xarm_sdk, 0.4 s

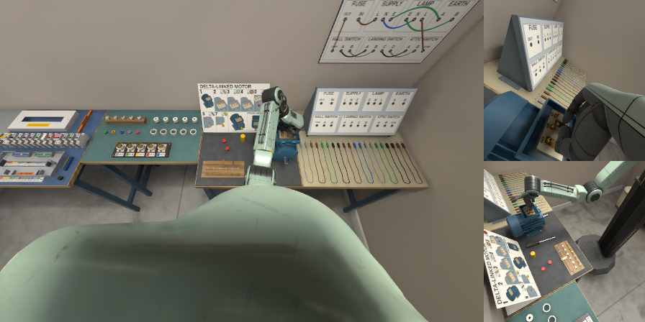R 707 -37 203, -1 0 -100, 22 -98 0, 0, tips 22 42 129, 24 68 131, 8 54 76, -13 52 67. Base. Camera 93 20 914, 46 15 -88, 31 -95 0
arm.set_servo_cartesian([707.0, -37.5, 203.2, -179.7, 0.3, 12.6])
arm.set_gripper_position(2)
arm.move_thumb(22.4, 41.7, 128.8)
arm.move_index(24.4, 68.5, 130.5)
arm.move_middle(8.1, 53.6, 75.8)
arm.move_ring(-13.4, 51.8, 67.4)
base.move(0.0, 0.0, 0.0)

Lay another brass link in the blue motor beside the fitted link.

arm.set_servo_cartesian([706.3, -36.0, 200.1, -180.0, 0.0, 12.6])
arm.set_gripper_position(0)
arm.move_thumb(23.4, 48.3, 125.8)
arm.move_index(25.5, 62.4, 127.6)
arm.move_middle(8.1, 53.6, 75.7)
arm.move_ring(-13.4, 51.9, 67.5)
base.move(-0.2, 0.0, 0.0)
